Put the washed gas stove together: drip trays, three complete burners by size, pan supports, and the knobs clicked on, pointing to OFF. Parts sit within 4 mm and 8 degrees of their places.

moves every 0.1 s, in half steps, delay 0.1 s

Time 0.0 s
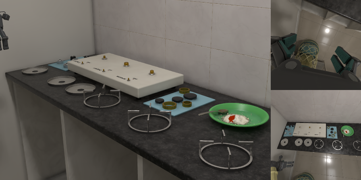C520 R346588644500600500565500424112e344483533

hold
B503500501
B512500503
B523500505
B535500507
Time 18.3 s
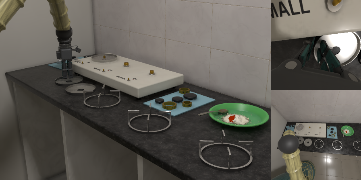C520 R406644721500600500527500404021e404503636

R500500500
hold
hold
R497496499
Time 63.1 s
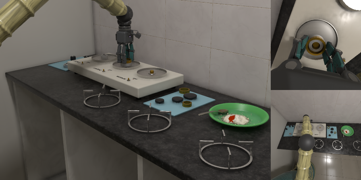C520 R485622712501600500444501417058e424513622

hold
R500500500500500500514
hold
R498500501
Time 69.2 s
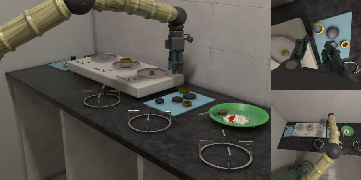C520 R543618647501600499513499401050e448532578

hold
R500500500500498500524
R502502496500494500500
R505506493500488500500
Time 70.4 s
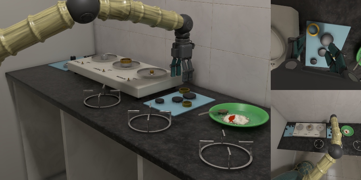C520 R549625639500600500552500415074e452539574

R518522476500464500500e512530484
R518520478500464500500
R516518479500466500500
R512514484499474498500
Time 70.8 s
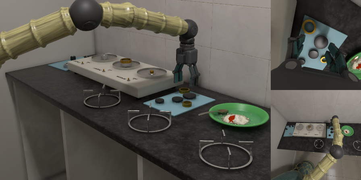C520 R554630634500600500574500432074e455545571

R507510489499480498500
R505506493500486500500
R504504495500492500500
hold
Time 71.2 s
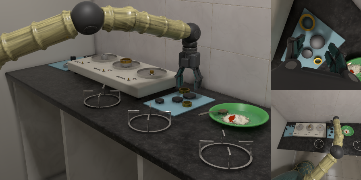C520 R556633631500600500584500445074e456548570

hold
hold
hold
R501516497
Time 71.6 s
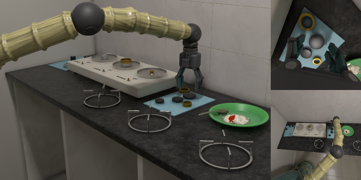C520 R556633631500600500585500447074e456549570

R502534496
R502542499
R500538500
R498520501
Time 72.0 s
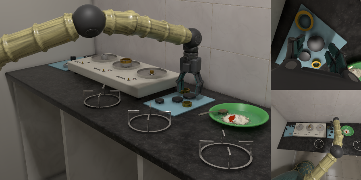C520 R557639630500600500585500447074e457551571

hold
R496498500
hold
R498498501500500500476
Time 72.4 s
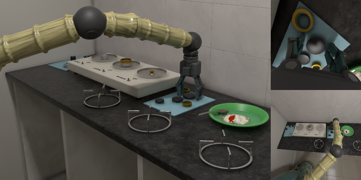C520 R557642630500600500585500447074e457552571

hold
R498498501
hold
R498494501
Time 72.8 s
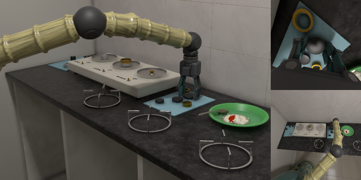C520 R557642630500600500585500447058e457552571

R498478501
R494454506
R479428524500506500500e488468495
R463414544500514500500
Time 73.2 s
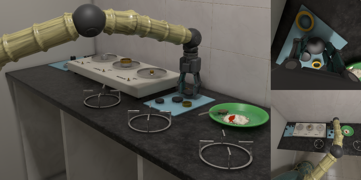C520 R556636631500600500584500446058e456550571

R450414558500520500500
R442424568500522500500
R436440573498524501500
R433454580498526501500e478456531
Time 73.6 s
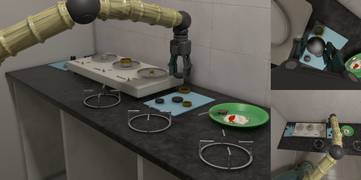C520 R546620644500600500575500434058e452539572

R432470582500526500500e479460532
R430478583501528502500e479464535
R427482585501528502500e478466542
R424484589500528500500e477466548
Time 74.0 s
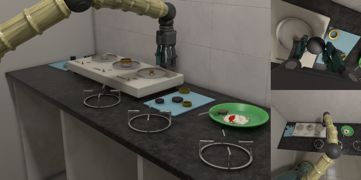C520 R531614662500600500560500420058e447529579

R426486588500528500500e476468551
R427488585500528500500e475470553
R428488584500528500500e472472555
R428488587501528502500e471476558
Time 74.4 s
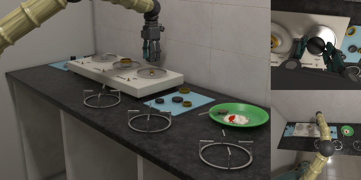C520 R516611681500600500542499409058e442522590

R426490588501528502500e468476562
R427492585500528500500e467478563
R428498584500528500500e467484563
R431504581500528500500e468488562
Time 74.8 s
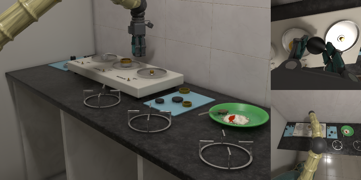C520 R502610697500600500524500403058e435517604

R443506567500522500500
R461504545502514499500
R481502523503508501500
hold
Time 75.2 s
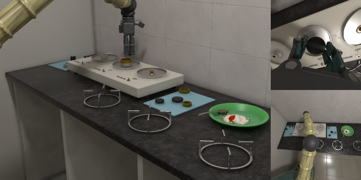C520 R490611712501600500508500400058e429515615

hold
hold
R487502498
R477508497
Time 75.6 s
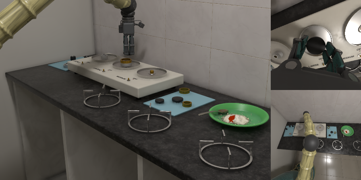C520 R489611713500600500507500400058e429515616

R480516497
R486522499
R493526499
R497522499
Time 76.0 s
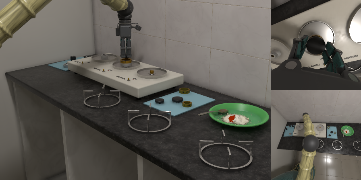C520 R486615712500600500507500400058e428514615

R497516499
R497512499
R500508500
R500502500
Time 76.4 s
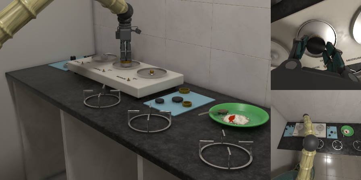C520 R485619712500600500507500400058e429515616

hold
hold
R500500500500500500514
hold
hold
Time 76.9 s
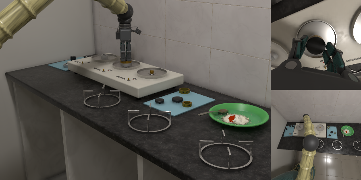C520 R486619712500600500507500400060e429515616

hold
R498494501
R498486501e502500495
R501474497500500500482
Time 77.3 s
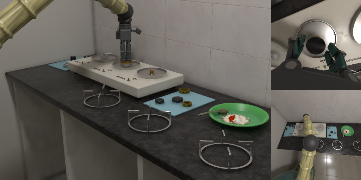C520 R486618712500600500507500400072e429515616

R506460490
R516456472500504500500
R532466447500510500500
R548482422500514500500e512488445
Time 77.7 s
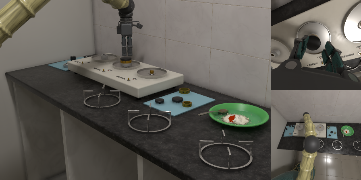C520 R487612709500600500506500400054e428513613

R557492410498516501500e519494436
R560498406498516501500e520500438
R560504406500516500500e517500440
R558510407499516498500e516504443
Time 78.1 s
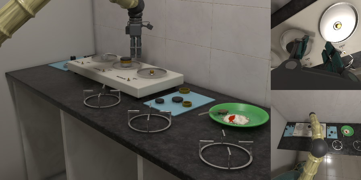C520 R500609688500600500493500400054e431511600

R558510407499518498500e517506444
R558514407500516500500e518510446
R560514406500516500500e517510449
R558512407497516499500e515512453
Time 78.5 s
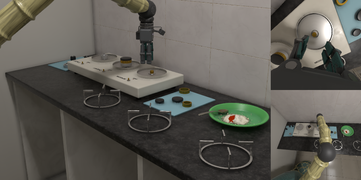C520 R513612668500600501481501402054e435512587

R558512407497516499500e515514453
R558516407500516500500e516518454
R557518410500516500500e516520456
R555526411499516498500e518526460
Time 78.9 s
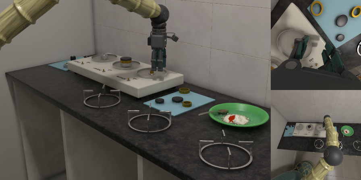C520 R526616648500600501469501405054e439516576

R556534413499516498500e519528464
R555540414500516500500e521534468
R555544414500516500500e522536469
R552544418499514498500e523536471
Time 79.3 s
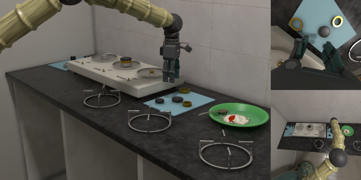C520 R538623628499600501458501409054e443522568

R548538422499512498500e520534475
R540534433499512498500e518534478
R534528446499510498500
R524518461499506498500
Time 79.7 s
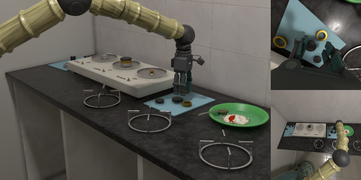C520 R548632612500600501449500414054e447530562

R514510476499504498500
R505504488
R501500497500502500500
hold
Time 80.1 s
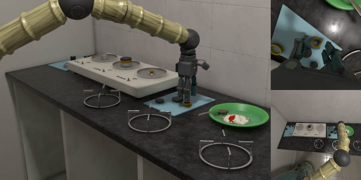C520 R551635608500600500447500415054e449533560

hold
hold
R499514498
R499530498
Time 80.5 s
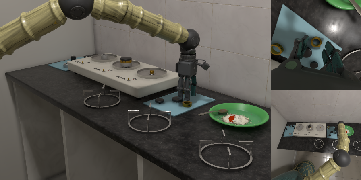C520 R551635608500600500447500415054e449533560

R500538500
R500534500
R498520501
R498504501
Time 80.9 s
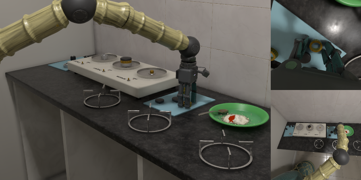C520 R551642607500600500447500415054e450537561

hold
hold
hold
hold
R498498501500500500476
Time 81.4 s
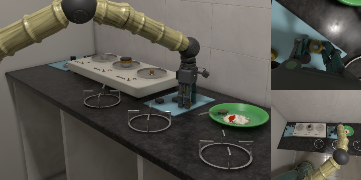C520 R551643607500600500447500415054e451537562

hold
hold
hold
hold
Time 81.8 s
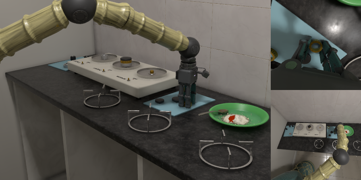C520 R551643607500600500447500415037e451537562

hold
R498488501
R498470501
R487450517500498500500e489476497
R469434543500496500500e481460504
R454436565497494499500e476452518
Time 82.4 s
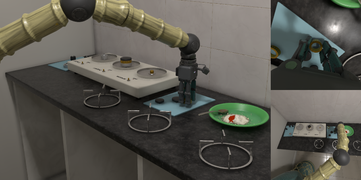C520 R550638609500600501447501415037e449534561

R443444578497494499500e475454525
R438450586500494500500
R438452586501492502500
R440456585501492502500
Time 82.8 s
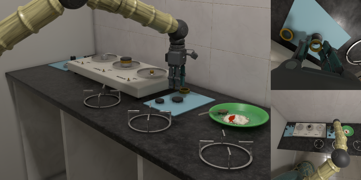C520 R540626624501600500451500413038e443523566

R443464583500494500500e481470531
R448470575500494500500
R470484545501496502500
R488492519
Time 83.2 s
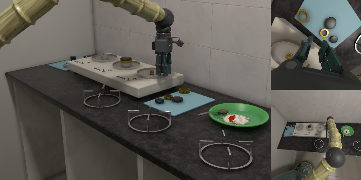C520 R528618641501600500456500410030e439516573

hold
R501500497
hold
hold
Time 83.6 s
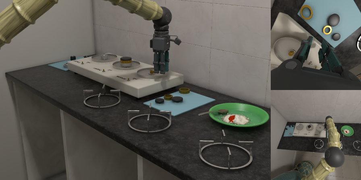C520 R527617644500600500456500410030e438515574

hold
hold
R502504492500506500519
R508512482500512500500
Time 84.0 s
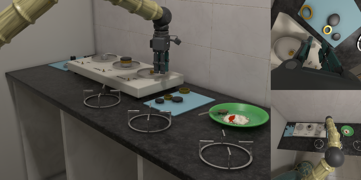C520 R526617644500600500456500410030e438515574

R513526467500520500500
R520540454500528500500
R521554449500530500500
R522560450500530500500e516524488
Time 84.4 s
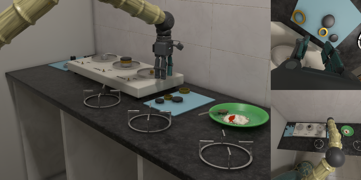C520 R529621639500600500446500416049e439517573

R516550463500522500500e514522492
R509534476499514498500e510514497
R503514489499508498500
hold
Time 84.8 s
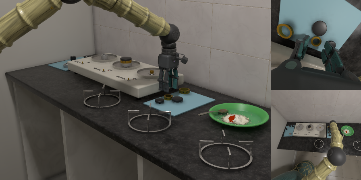C520 R533633629499600501431500427049e442521571

hold
hold
R498516501
R498534501
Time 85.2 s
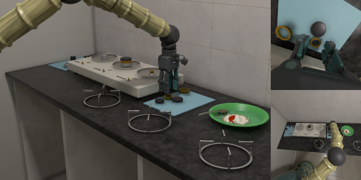C520 R533634628500600500430500429049e442521571

R499544503
R499540503
R498522504
hold
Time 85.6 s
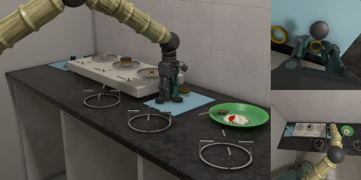C520 R534642629500600500430500429049e445525573

R498498501
hold
R500498500500500500481
hold
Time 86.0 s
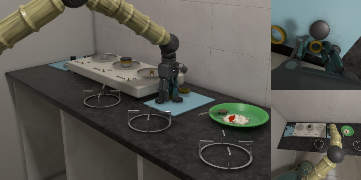C520 R533643629500600500430500429049e445525573

R498498501
hold
R498494501
R498478501
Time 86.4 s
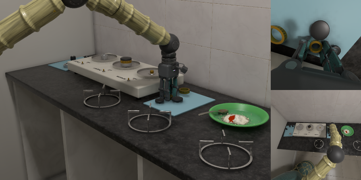C520 R533643629500600500430500429037e445525573

R496458505e491484492
R487430517500498500500e483470494
R477410532500494500500e473458501
R468406548498492501500e468454513
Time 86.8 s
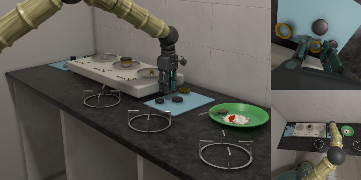C520 R532632631500600501431501428037e443521572

R458418560498492501500e469460522
R452440573500490500500e473466529
R446458583500488500500e475470537
R442472588500488500500e478476542
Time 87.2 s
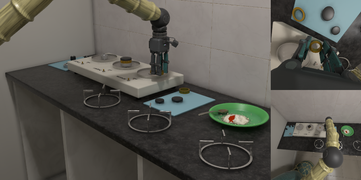C520 R523617645500600500436500423037e436512576

R438480590500488500500e482482545
R438486590500488500500e483486547
R438486590501488502500
R440486589501488502500
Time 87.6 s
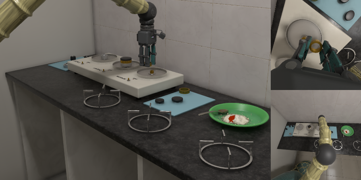C520 R510613664500600500443500418037e431508586

R440484589500486500500
R438484590500486500500e482492549
R438484590500488500500e483496547
R440486589503488501500
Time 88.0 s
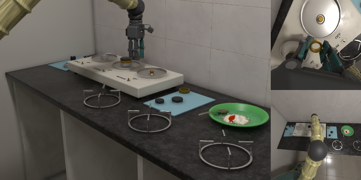C520 R499610682500600499450499413037e427505598

R441488591503488501500
R440492589500488500500
R439494592500486500500e481506559
R438500590500486500500e486512556
